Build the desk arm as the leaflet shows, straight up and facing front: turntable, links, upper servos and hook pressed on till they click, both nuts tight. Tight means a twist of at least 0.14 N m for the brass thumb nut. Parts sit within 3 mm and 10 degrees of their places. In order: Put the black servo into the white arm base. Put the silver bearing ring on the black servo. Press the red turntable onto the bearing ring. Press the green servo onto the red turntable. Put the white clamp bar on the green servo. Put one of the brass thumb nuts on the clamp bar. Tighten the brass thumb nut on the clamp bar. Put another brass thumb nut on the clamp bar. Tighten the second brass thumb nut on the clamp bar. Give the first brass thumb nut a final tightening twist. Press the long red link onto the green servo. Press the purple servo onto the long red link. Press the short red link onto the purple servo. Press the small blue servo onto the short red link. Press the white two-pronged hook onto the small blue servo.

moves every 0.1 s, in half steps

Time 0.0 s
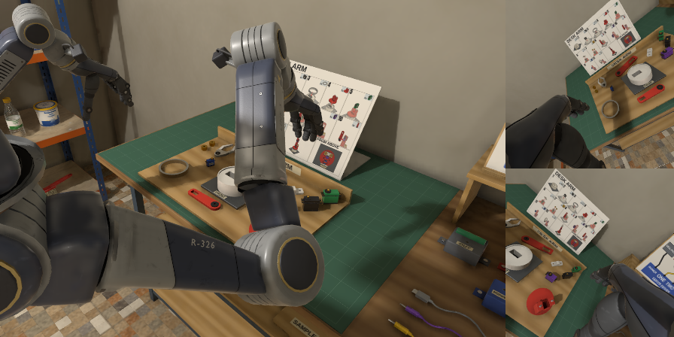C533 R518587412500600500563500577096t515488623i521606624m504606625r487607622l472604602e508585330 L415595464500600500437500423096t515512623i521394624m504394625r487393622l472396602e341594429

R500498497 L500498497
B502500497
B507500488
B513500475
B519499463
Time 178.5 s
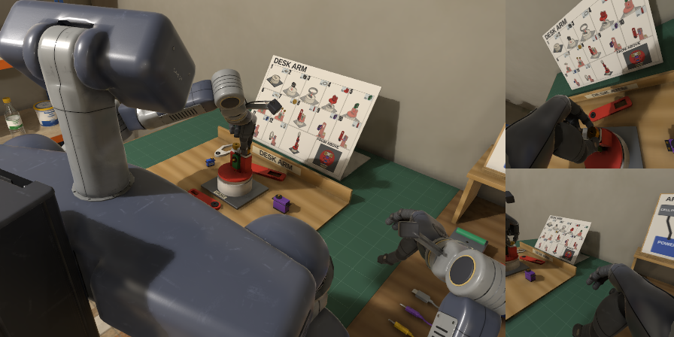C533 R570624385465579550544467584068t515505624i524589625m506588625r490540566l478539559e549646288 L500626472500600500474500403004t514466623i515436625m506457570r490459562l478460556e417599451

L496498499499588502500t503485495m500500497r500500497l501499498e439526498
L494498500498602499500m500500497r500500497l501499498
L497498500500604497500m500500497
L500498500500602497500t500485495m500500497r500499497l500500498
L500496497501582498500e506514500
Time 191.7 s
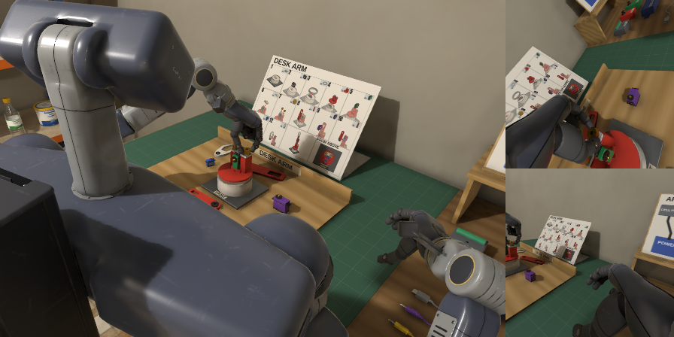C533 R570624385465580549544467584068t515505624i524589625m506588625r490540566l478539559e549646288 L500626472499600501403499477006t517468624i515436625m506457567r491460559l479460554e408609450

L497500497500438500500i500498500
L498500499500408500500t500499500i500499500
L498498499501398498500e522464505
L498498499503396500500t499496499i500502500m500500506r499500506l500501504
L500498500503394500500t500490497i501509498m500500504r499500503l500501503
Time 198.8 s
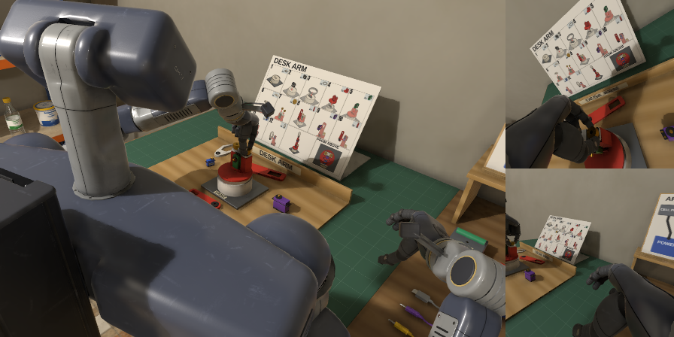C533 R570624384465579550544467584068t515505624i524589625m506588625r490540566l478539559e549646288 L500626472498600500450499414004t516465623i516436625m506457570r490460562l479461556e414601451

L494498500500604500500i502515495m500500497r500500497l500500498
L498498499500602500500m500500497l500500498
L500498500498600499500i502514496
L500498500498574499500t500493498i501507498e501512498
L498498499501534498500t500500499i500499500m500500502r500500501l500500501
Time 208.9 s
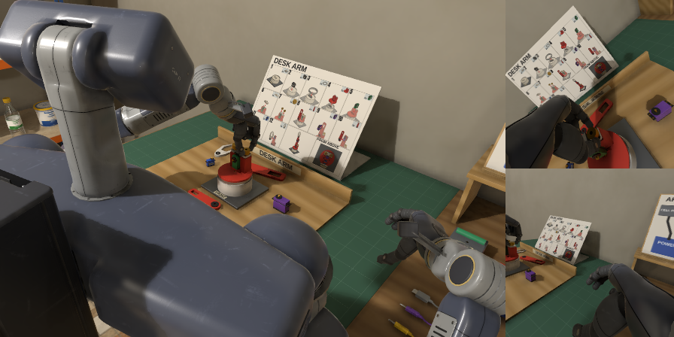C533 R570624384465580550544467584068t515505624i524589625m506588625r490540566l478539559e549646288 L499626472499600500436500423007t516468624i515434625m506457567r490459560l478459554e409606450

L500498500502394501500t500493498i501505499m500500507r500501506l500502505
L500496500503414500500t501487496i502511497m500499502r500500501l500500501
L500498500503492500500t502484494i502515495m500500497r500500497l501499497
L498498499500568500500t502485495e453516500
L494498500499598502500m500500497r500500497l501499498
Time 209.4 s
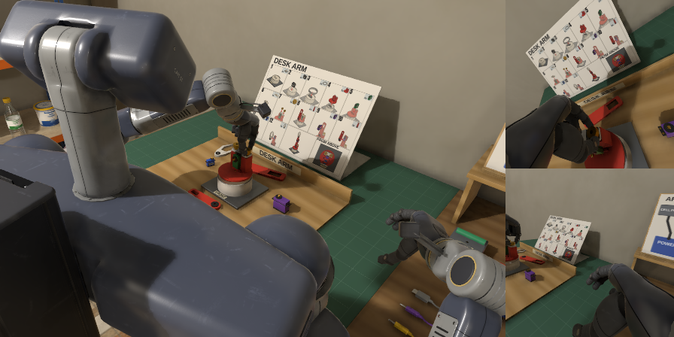C533 R570624385465579550544467584068t515505624i524589625m506588625r490540566l478539559e549646288 L500626472499600500444499417004t516465623i516436624m507457570r490460562l479460556e414604451

L494498500500604500500i502513496m500500497l500499498
L498498499500604500500m500500497r500500497l500500498
L498498499500596500500m500500497r500499497l500500498e497516497
L498496499500560497500
L498496499500522497500m500499497l500499498
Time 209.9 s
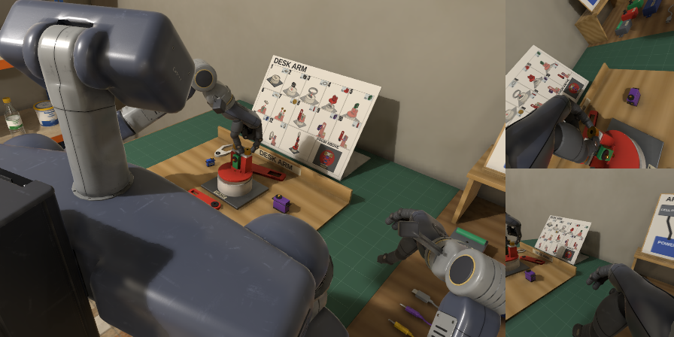C533 R570624385465580549544467584068t515505624i524589625m506588625r490540566l478539559e549646288 L500626472500600501402500479004t516465623i516436624m507456565r490459558l479459553e408610450

Lr499499499
hold
Lt500489497i502510497r500499499
Lt500496499i501503499r501500500
L498498499500494500500t500501500i500499500m500500501
L498498499502458501500r500501501
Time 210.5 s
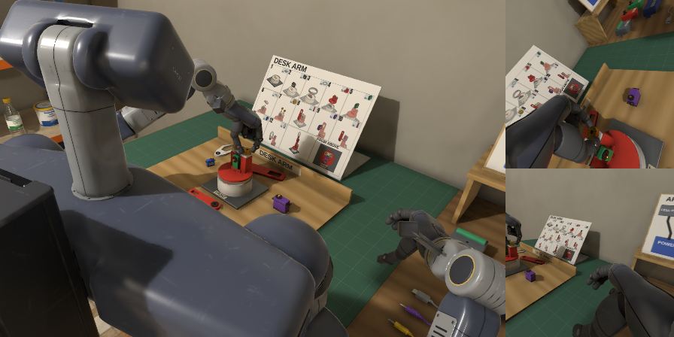C533 R570624385465580550544467584068t515505624i524589625m506588625r490540566l478539559e549646288 L499626473499600500404499473007t516467624i516434625m507456564r491458557l478459551e408611450

L498500499502418501500t500499500i500501500
L498500496501400498500e509470505
L500500497501398498500t500499500i500498500m500501508r500501507l501502507
L500500500500396500500t500493498i500505499m499501509
L500498500502400501500t501487496i501511497m500500504r499500503l500501503e574464502
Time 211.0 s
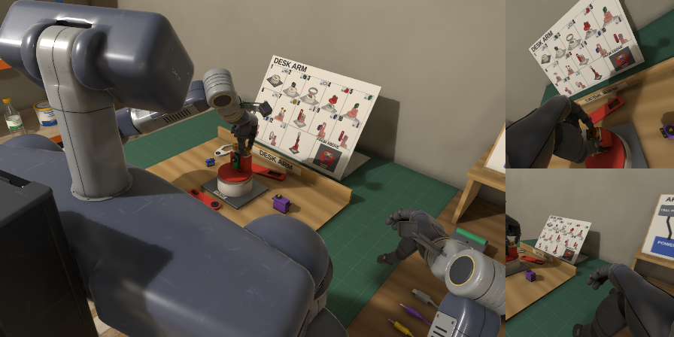C533 R570624384465580550544467584068t515505624i524589625m506588625r490540566l478539559e549646288 L500626472500600500465500406006t514466624i516435625m506457572r491460563l479461557e415604451

L498498499502466501500t502484495i502514496m500500497r499499498l500500498
L498498499502550501500m500500497r500500497
L494498500500594500500i502514496m500500497r500500497l501499498e434530497
L494498500500604500500m500500497r500499497l501499498
L498500499500602500500r500499497l500499498
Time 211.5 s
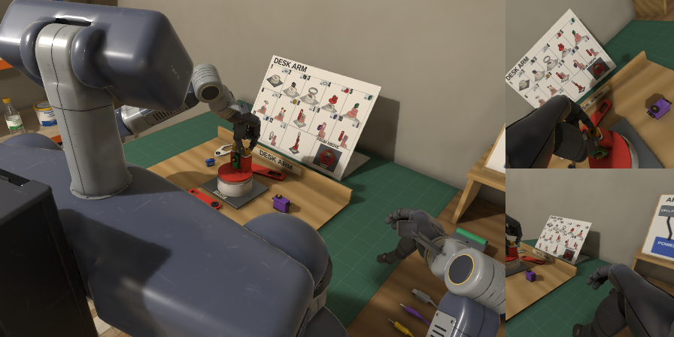C533 R569624385465580550544467584068t515505624i524589625m506588625r490540566l478539559e549646288 L499626472499600501420499440004t516465624i516436625m507457566r490459559l479460554e409606450

L500500497497600500500i502513496m500500498
L498498499498574499500t500493498i501506499r500500499
L498498499501534498500t499500500i500499500m500500501r500500501l500500501e504500501
L497498497500482500500t500502500i500498500m500500502
L498500499500432500500
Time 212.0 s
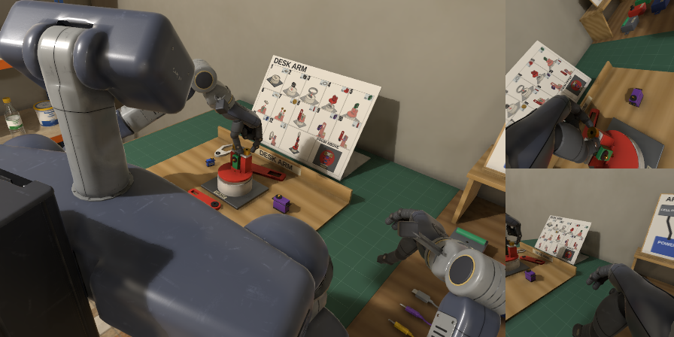C533 R570624385465580550544467584068t515505624i524589625m506588625r490540566l478539559e549646288 L499626472499600500407499464007t515468624i516434625m507457567r490459559l478459554e407609450

L500500497503406500500t500499500i500501500
L500498497503398500500e529464506
L500498500501396498500t500501500i499503501m500500507r500501507l501502506
L500498500501394498500t500501500e571464503
Re502500501 L498498499503434500500t500497499i500500499
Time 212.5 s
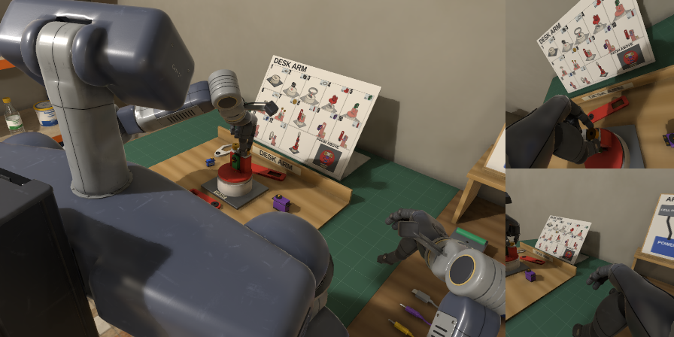C533 R570624385465579550544467584068t515505624i524589625m506588625r490540566l478539559e549646288 L500626472500600500473500404008t515469625i515435626m507457573r490460565l479461559e417602451

L498498499502518501500t501490498i501506498m499500500r500499500l500499500e489498501
L496500499500580503500t501489497i501507497m500500497r500500497l500500497
L493496502500602500500t501490497i501508498
L494498500500604500500t500487496i502512496m500500497r500500497l501500497e455530494
L497498500500602500500t500485495i503514495m500500497r500500497
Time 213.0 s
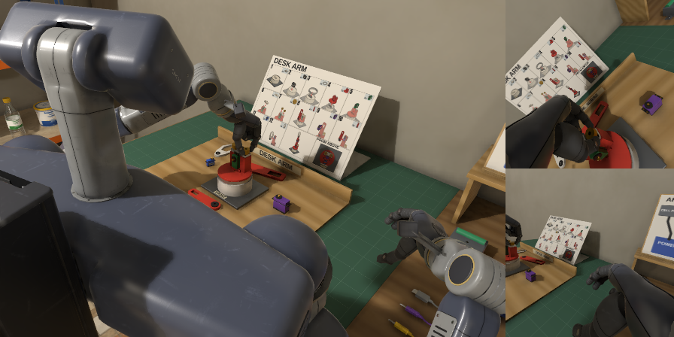C533 R569624385465580550544467584068t515505624i524589625m506588625r490540566l478539559e550646288 L499626472498600501414499449004t516466624i516437625m507457570r490460562l479461556e407606450

L499498502498588499500t500490497i502509497m500500498r500500499
L500498500500552497500t500498500i500502500m500500501r500500501l500500501
L498498499501504498500t500501500i499498500m500500502r500500502
L498498499500450500500t500502500i499497500
L498498499500414500500t500499500i499500500e497474503
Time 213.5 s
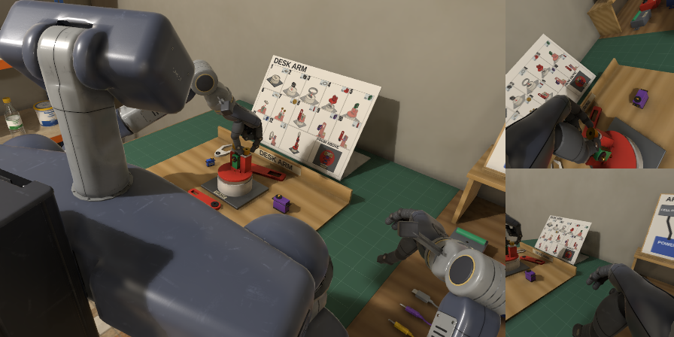C533 R570624385465580550544467584068t515505624i524589625m506588625r490540566l478539559e549646288 L499626472499600500411499454008t516468624i515434625m507457570r491460563l479461556e407609450

L498498499501400498500t500499499
L498498499501396498500t499500500i500501501m500500504r500500503l500500503
L501500498501396498500t499499499i500499500e564462505
L501498498503410500500t500492498i501506498m500500502r500500501l500500501
L498498499502484501500t501485496i502512496m500500497r500500497l500500498
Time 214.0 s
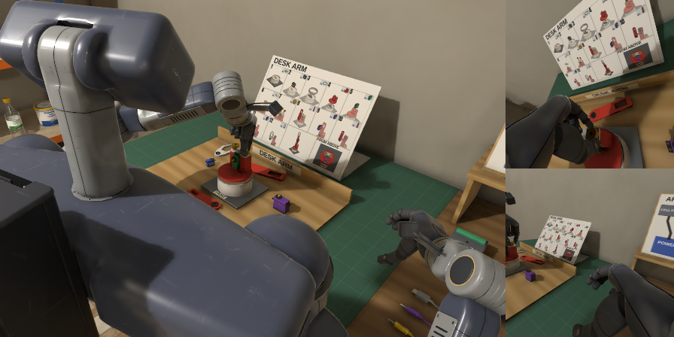C533 R570624384465579550544467584068t515505624i524589625m506588625r490540566l478539559e549646288 L500626472500600501475501403006t515467624i515436625m507457574r491460565l479461559e418600451

L496500499499562502500t501482495i502515496e453516500
L493500499499598502500m500500497r500500497l501500497
L494500500499604502500t500486495i502513496m500500497r500500497
L496500502499604502500t500487496i502512496m500500497l501499498
L497500503498600499500t500490497i502510497l500500498e493526496
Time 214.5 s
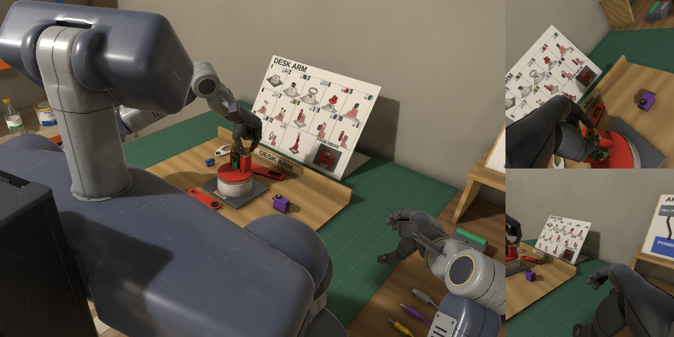C533 R570624384465580550544467584068t515505624i524589625m506588625r490540566l478539559e549646288 L499626472498600501409498459003t516465624i516437625m507457568r491460560l479460555e407607450

L499500502500568497500t500496499i501504499m500500501l500500499
Lt500500499i500499500m500500502r500500501l500501501
L498500499498472499500t499501499i499498500
L498500499500426500500t499499500i499500500
L498500499500404500500t499500500i500499500e509464505
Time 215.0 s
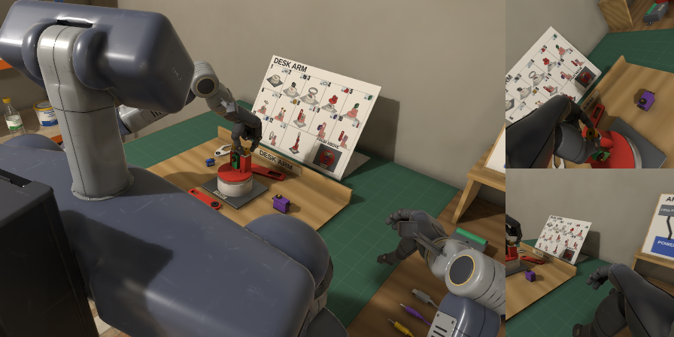C533 R570624385465580550544467584068t515505624i524589625m506588625r490540566l478539559e549646288 L499626472498600501417499444007t516467624i515435625m507457570r491460561l479461555e407607450

L498500499501398498500t499502501i500498501m499500503r500500503l500500502
L498498499501396498500t500495498i501504499r499500504l500500504
L501498498501396498500t501488496i501511497m499500500r499499501l500499501
L501498498501450498500t502483494i502516495m500500497r500500497l501499498e538478501
L500498497500536500500r500500497
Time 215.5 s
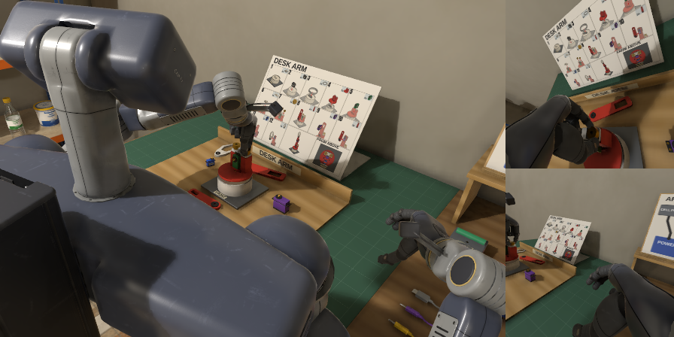C533 R570624385465579550544467584068t515505624i524589625m506588625r490540566l478539559e550646288 L500626472499600501470501405005t514466623i516436625m506457570r490460562l479460556e418599451

L496498499499590502500t503487497i501511497m500500497r500500497l501500498
L494498500499604502500t502489497i501510497m500500497r500500497l500500498
L498498499497604500500t500491497i501509497m500500497l500500498e463532495
L501498498498600499500t499489497i502511497m500500497r500499497l500500498
L500498497500580497500t499494498i501506498m500500499r500500499l500500499
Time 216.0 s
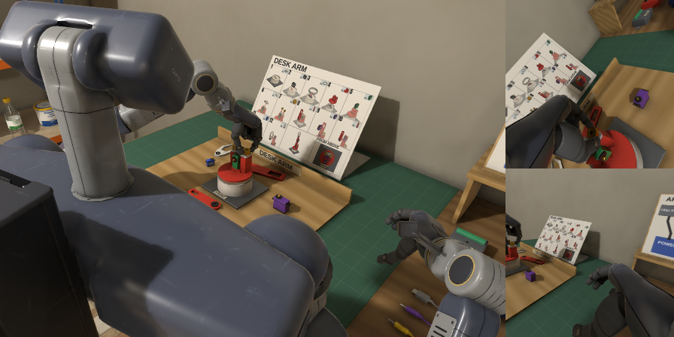C533 R570624385465580550544467584068t515505624i524589625m506588625r490540566l478539559e549646288 L500626472499600501405499468005t517466624i515436625m506457565r490459558l479460553e406607450

L498498499500542497500t500499500i500500501m500500502r500500501l500500501
L498498499500494500500t500501500i500498500m500500502
L497500497502442501500t500501500i500498500e503502500
L498500499502408501500i500500499
L500498497501398498500
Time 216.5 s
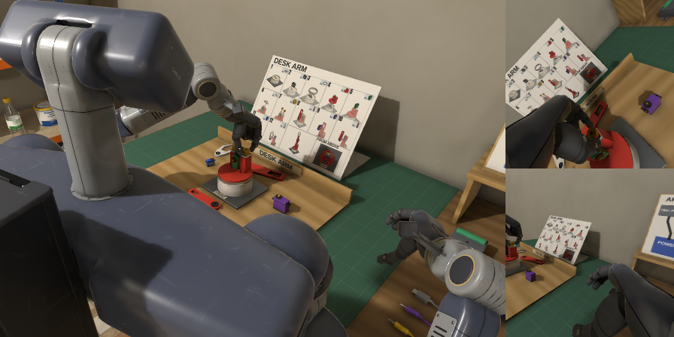C533 R570624384465580550544467584068t515505624i524589625m506588625r490540566l478539559e549646288 L499626472498600500424499435008t516469624i515434624m506457567r490460560l479460554e408608450

L498498499501396498500t499500500i500502501m500500507r500500507l500501505
L500498500501394498500
L500498500503420500500t499501500i500503500
L498498499502500501500t500496499r499500501e500498500
L496498499500572503500t500489497i501508497m500500498r500500498l501499498e448514500
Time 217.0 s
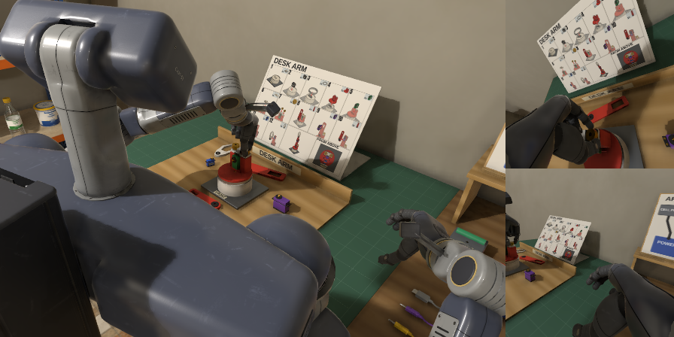C533 R570624384465579550544467584068t515505624i524589625m506588625r490540566l478539559e549646288 L500626472499600500460500408007t516468624i515436625m506457574r490460566l478461559e418603451

L492498501500600500500t501484496i502513496m500500497r500500497
L494498500500606500500t500484495i502515495m500500497r500500497l501499497
L497500500500606500500m500500497r500500497e471526494
L499500502498596499500m500500497r500500497l500500498
L497498503500556497500t500488496i502512496m500500497r500500497l500500498
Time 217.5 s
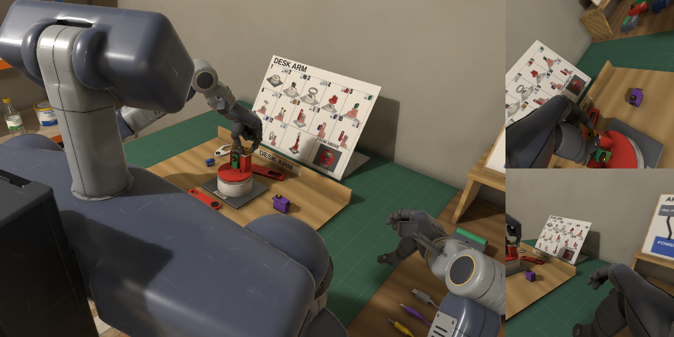C533 R570624385465580550544467584068t515505624i524589625m506588625r490540566l478539559e549646288 L500626472499600500403499475003t516466624i515438624m507457569r490460561l479460555e408609450

Lt500489496i502511497m500500497r500500497l500500498
Li501510497m500500497r500500497l500499498
L498498499500502500500t499490497i501509497m500500497l500499498
Lt499491497m500500497r500499498l500499498
Lm500499498
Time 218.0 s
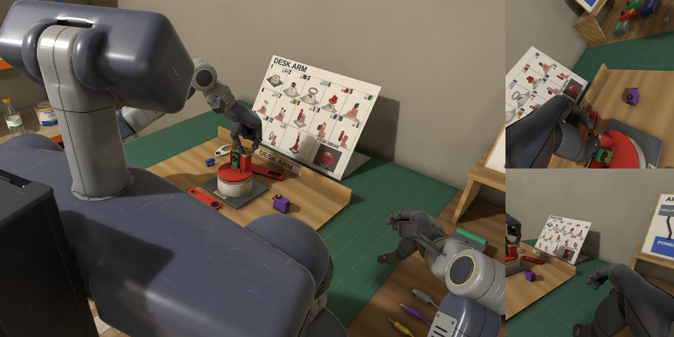C533 R570624385465580550544467584068t515505624i524589625m506588625r490540566l478539559e549646288 L500626472499600501402499479004t516466624i515438624m507456564r490459557l478459552e408610450

Lt499494498i501506498
Lt500498500i500502500m500500501
L497500500500490500500t500501500i500499500r500501501l500500501
L497500500500454500500t500502500i500498500
L498500499500416500500t500499500i500500499
L498500499501400498500t500499500i500499500e512472505
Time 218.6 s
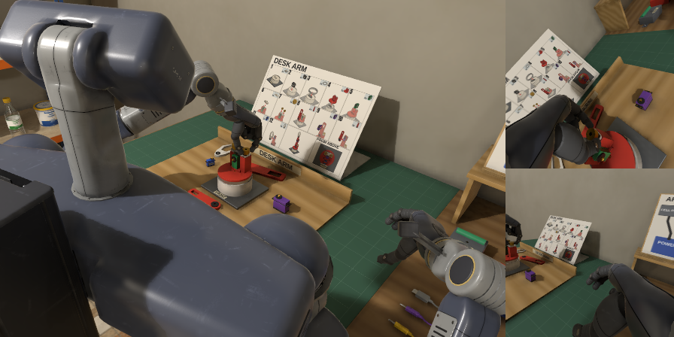C533 R570624385465580550544467584068t515505624i524589625m506588625r490540566l478539559e549646288 L500626472499600500415499447008t516469624i515435625m507456565r491460558l478459552e408609450

L498498499503398500500t499499500m499500509r499500508l501502507
L500498497501396498500t500492498i501505499m500500508r499499506l501502506
L500498497501404498500t501486496i502512497m500500503r500499502l500500502e570470501
L500498497502476501500t502483495i502515496m500500497r500500497l501500497
L498498499499558502500r500500497l501499498
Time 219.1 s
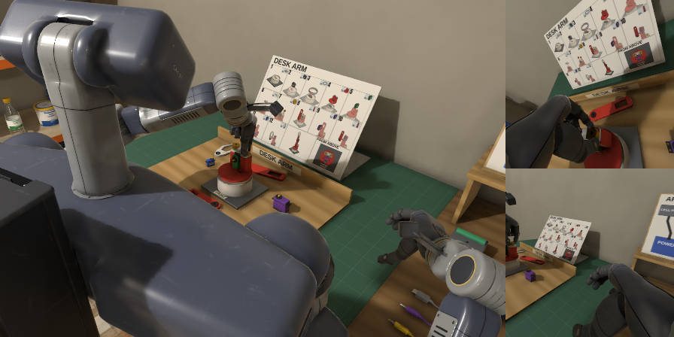C533 R570624384465579550544467584068t515505624i524589625m506588625r490540566l478539559e549646288 L500626472499600501472501404005t515466624i516437625m506457570r490460562l479460556e418602451

L494500500497596500500t502487496i501512497m500500497r500500497l501499498e439526498
L496500499500604500500t500489496i501510497m500500497r500500497l500500498
L498498499500604500500m500500497r500499497l500500498
L501498498497600500500t499490497i502509497r500500498
L500498497498570499500t500496499i501504499m500499500r500499500e504512498
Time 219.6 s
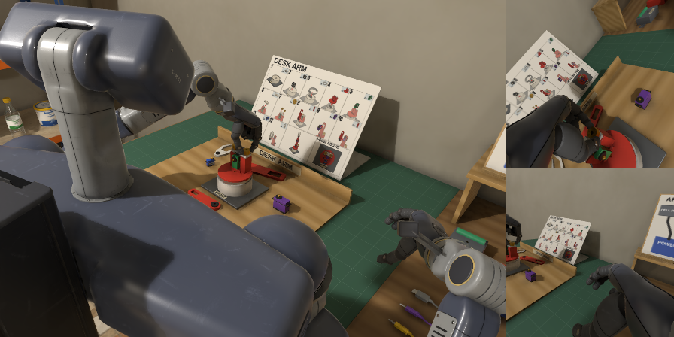C533 R570624385465580550544467584068t515505624i524589625m506588625r490540566l478539559e550646288 L499626472498600500406498466005t517466624i515437625m506457566r490459558l479460553e408609450

Lt500500501i500499500m500500502r500500502l500500501
L497498497500476500500t500501500i500498500
L498500499500430500500t500499500i499500500
L498500499501404498500t500500499i500499500e505472504
L498498499503396500500
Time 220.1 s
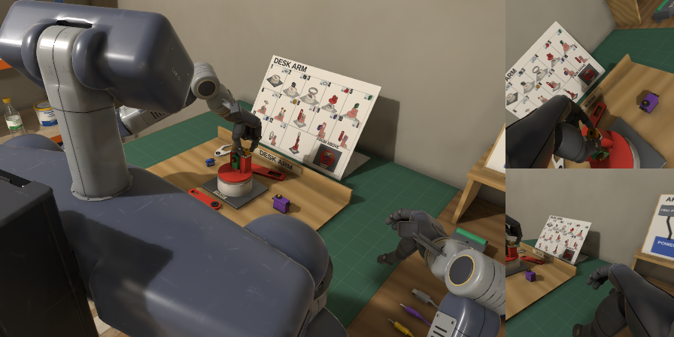C533 R570624384465580550544467584068t515505624i524589625m506588625r490540566l478539559e549646288 L499626472499600500421499438008t516468625i515434625m507457567r490459560l478460554e408607450

L500498500503396500500t499495499i501503500m500500506r500500505l500501505
L500498500501396498500t499490497i501509498m500500504r500500503l501501503e571464503
Lt501482495i502515496m500499500r500499499l501500500
L498498499502528501500i502514495m500500497r500500497
L496498499500586503500m500500497r500500497l500500498
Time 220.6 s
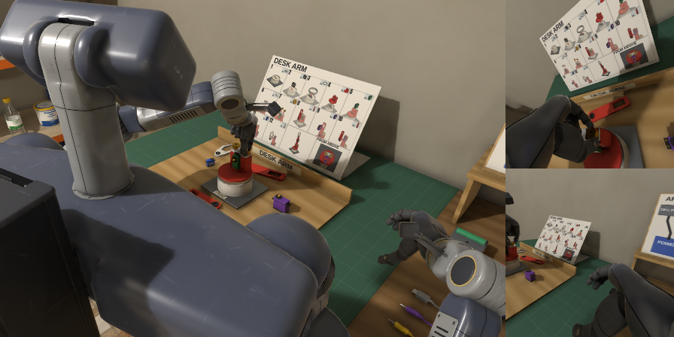C533 R570624384465579550544467584068t515505624i524589625m506588625r490540566l478539559e549646288 L500626472499600501463500407004t515465624i516436625m507456569r490459561l479460556e416601451

L494498500499602502500i502513496m500500497r500500497l500500498
L498498499498604499500t500488496i501511497m500500497l500499498e460530495
L501498498498602499500m500500497r500499497l500499498
L498498499500584500500t499493498i501507498m500500499r500500499l500500499
L498498499501546498500t500499500i501501500m500500501r500500501l500501501
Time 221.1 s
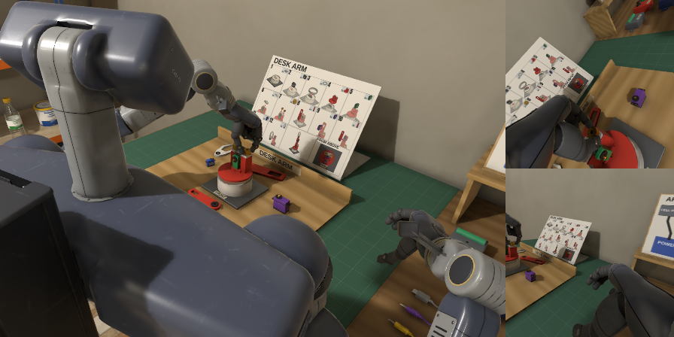C533 R570624385465580550544467584068t515505624i524589625m506588625r490540566l478539559e550646288 L499626472498600501404499473004t518465624i515436625m507456565r490459558l479460553e407609450

L498498499501498498500t499501500i501499500m500500502
L498500499500446500500t499502500i501498500e492486501
L497500497500412500500t499499500i500501500
L498500499501400498500t499500500i499500500
L501500498501398498500t497500500i499503501m499500507r500501507l500500505e545460506
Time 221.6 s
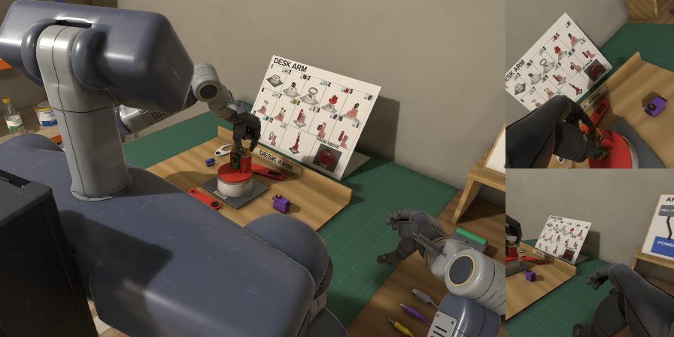C533 R569624384465580550544467584068t515505624i524589625m506588625r490540566l478539559e549646288 L499626472499600500429499429008t517468625i516434625m507456567r491459559l478461554e408605450

L501498498503396500500t498495499i500502500
L498496499503414500500t499489497i501508498m500500503r499500503l501500502
L498498499502492501500t501485496i502511496m500500497r500500497l501499497
L497500500500568503500t502491497i501507497r500500497l501499497e453518500
L494498500499600502500t502493498i501506498m500500497r500500497l500500498
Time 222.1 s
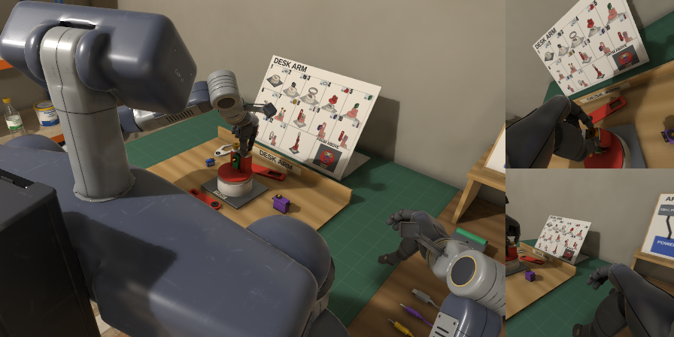C533 R570624384465579550544467584068t515505624i524589625m506588625r490540566l478539559e550647288 L500626472499600501453500412004t516466624i515436625m506457570r490460563l479460556e413601451

L496498499497604500500t499494498i500505499m500500497r500500497l500500498
L498498499498602499500t496491498i501510498m500500497e471532494
L500498500500596497500t497487496i502513496m500500497r500500497l500499498
L499498502501562498500t498489497i502511497m500500497l500499498
L496500502501524498500t498492498i501505499r500499498l500499498
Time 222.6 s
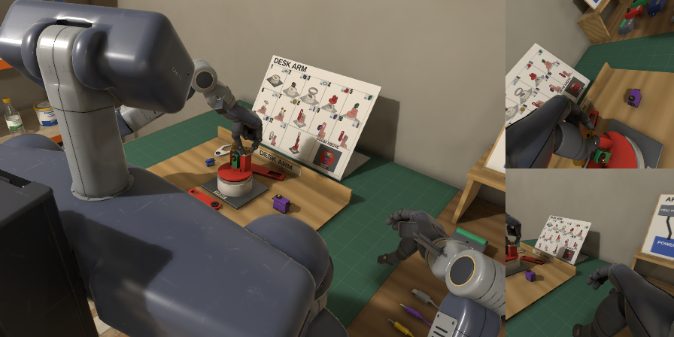C533 R570624384465579550544467584068t515505624i524589625m506588625r490540566l478539559e549646288 L500626472499600501403499477000t517464624i516441624m506457566r490460559l478459553e407608450

Lt497495498i499500500m500499498
Lt497497498i500499500m500499500r499498499
L497500500500500500500t497498499i500499500m500499501r499499501l500500501
Lm500500503r500499502l501501502
Lr500500502
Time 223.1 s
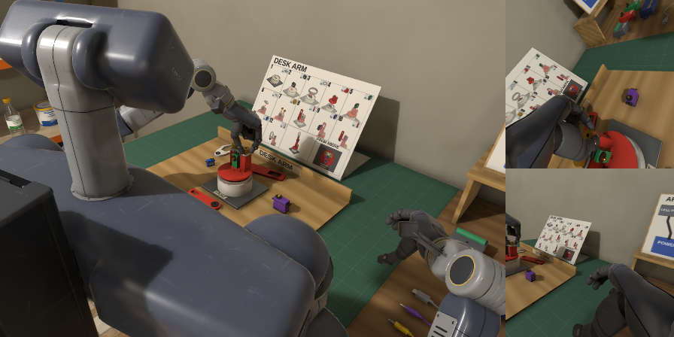C533 R570624385465580550544467584068t515505624i524589625m506588625r490540566l478539559e549646288 L500626472500600501402500479002t517464624i516438624m507456566r490458559l479459553e407609450

Lm500500502r500500502l501501502
L498498499500500500500t497497499m500500502
Ll500500501
Lt499497499
L497500500
hold
L499500502t499498499m500500501r500501501
L499500504499498502500t498503500i499498500m500500502r500500502l500500502
L499500504t498507501i499496501m500499503r500501504l500500503
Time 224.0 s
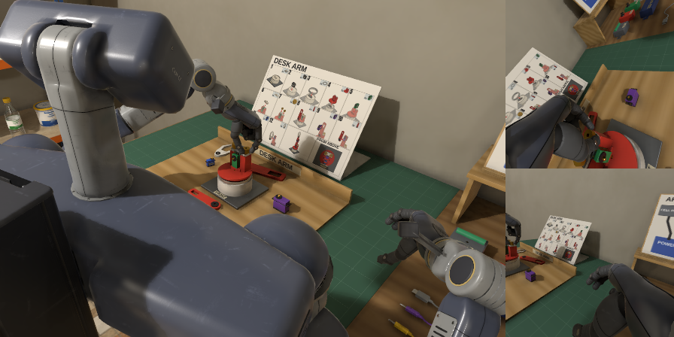C533 R570624384465580550544467584068t515505624i524589625m506588625r490540566l478539559e549646288 L500626472500600501402500479003t517465624i516438625m507456569r490459562l479460555e407609450

Lt498508501i499496501m500499503r500501505
Lt498507500m500500502r500501503l500500502
Li500499500m500500502
Lt500501500
Lm499500502l500501501
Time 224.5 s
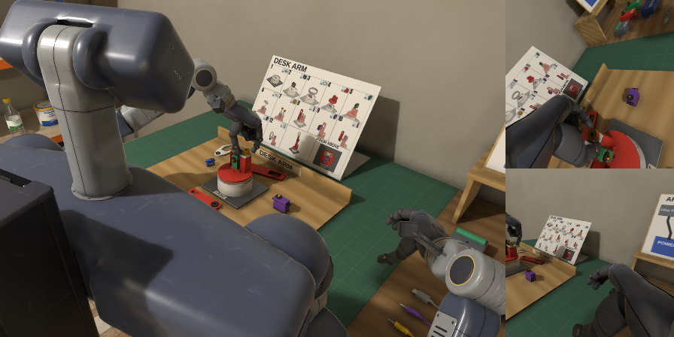C533 R570624385465580550544467584068t515505624i524589625m506588625r490540566l478539559e549646288 L500626472499600500402499479014t515474625i515433625m506456574r490460566l478461559e407609450

hold
Lm500501501l501501501
L498496499
L498490499
L498482499
L498472499
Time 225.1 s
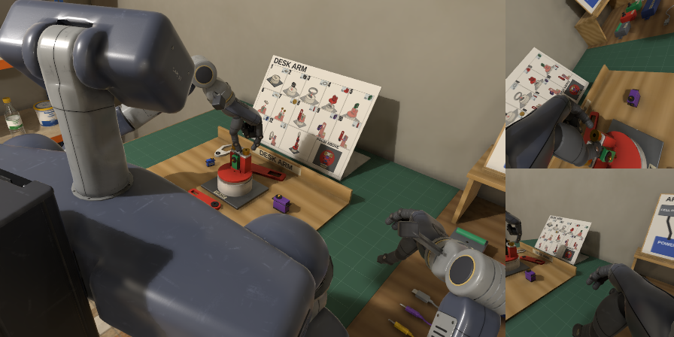C533 R570624385465580550544467584068t515505624i524589625m506588625r490540566l478539559e549646288 L500623472499600501402499479013t515473625i515433625m506457574r490460566l479461560e408608450

L497464497
L497460497
L498468499
L498484499
L498496499
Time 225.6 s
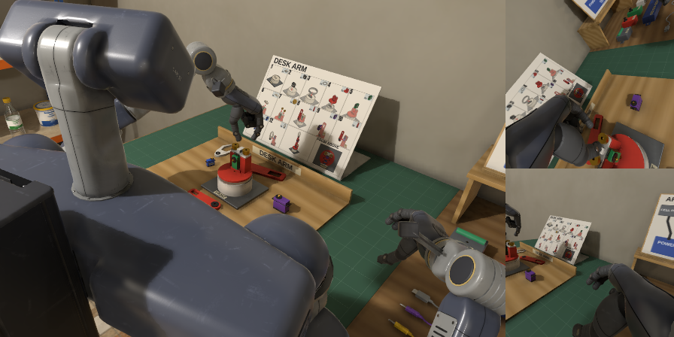C533 R570624385465580550544467584068t515505624i524589625m506588625r490540566l478539559e549646288 L500616472499600500402499479013t515473625i515433625m506457574r490460566l479461560e410603451

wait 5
L497500500
hold
hold
hold
Lt500501500i500498501m500500501
Lt500509501i500488502m499499511
Lt500523502i501476502m498487534
Lt500532499i504469498m497459546
